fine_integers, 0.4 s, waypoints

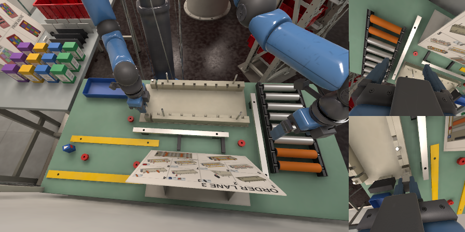R 447 -106 126, 0 0 -100, 97 -24 0, 17. L 681 370 251, 0 0 -100, 0 -100 0, 94. Base. Camera 801 23 730, -44 0 -90, 13 99 -6
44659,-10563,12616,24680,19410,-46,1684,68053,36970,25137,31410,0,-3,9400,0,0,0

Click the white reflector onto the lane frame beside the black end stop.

44515,-10345,11278,24454,19777,-21,914,68108,36905,25133,31414,-1,-3,9400,5,-10,-2
